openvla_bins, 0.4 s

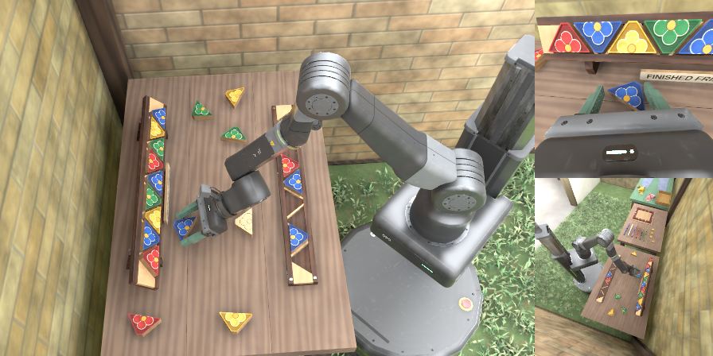R -219 132 1387, -82 45 36, -22 -82 53, 72. Base. Camera 1264, 0 -54 -84

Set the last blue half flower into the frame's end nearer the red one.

126 130 130 128 128 128 167 128 128 128
